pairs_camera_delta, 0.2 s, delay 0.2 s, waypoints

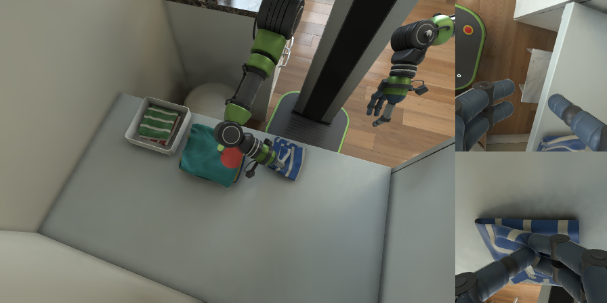R 162 39 825, 49 28 83, -74 -38 56, 0, tips 0 -5 141, 12 6 144, -12 7 144. L 474 -111 771, -1 61 79, -20 77 -60, 32, tips 0 25 146, 12 -24 147, -12 -24 147. Base. Camera 831, -5 -37 -93

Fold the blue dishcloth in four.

R: position x=-4 y=-4 z=-1 rotation rx=-6.1 ry=-5.1 rz=-6.6 thumb thumb_x=+0 thumb_y=+18 thumb_z=-11 index index_x=+0 index_y=-16 index_z=-8 middle middle_x=+0 middle_y=-16 middle_z=-8 | L: position x=+0 y=+0 z=+0 rotation rx=-0.4 ry=-0.1 rz=+0.3 thumb thumb_x=+0 thumb_y=+0 thumb_z=+0 index index_x=+0 index_y=+1 index_z=+0 middle middle_x=+0 middle_y=+0 middle_z=+0 | base forward=+1 left=+0 turn_left=+0.0
